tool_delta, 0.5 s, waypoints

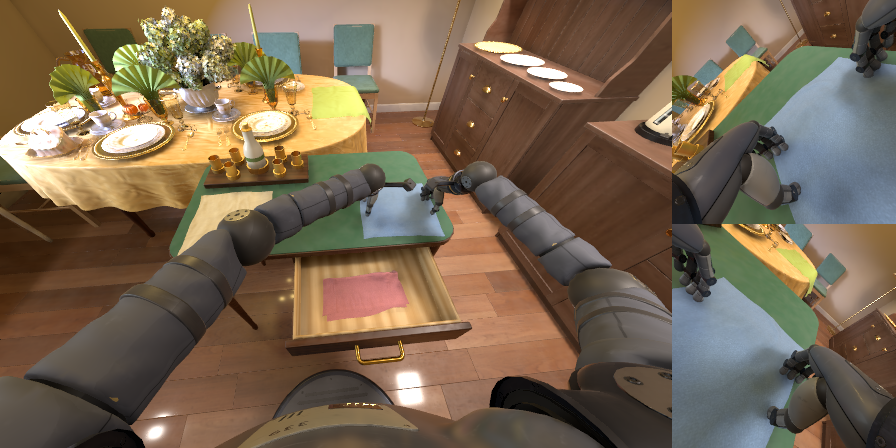R 314 536 539, 0 100 0, -15 0 99, 50, tips 15 14 124, 21 79 125, 4 79 125, -13 80 121, -28 81 110. L 107 536 532, 0 100 0, -9 1 -100, 50, tips 15 -15 124, 21 -79 125, 4 -79 125, -12 -80 122, -27 -82 109. Base. Head -6 50. Camera 1350, 0 76 64, 100 0 0

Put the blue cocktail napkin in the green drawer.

R500500502500500500479t500505500i500492500m500494500r500492500l500494500 L500500502499500500478t500494500i500508500m500506500r500508500l500510500 B500500500 E500500
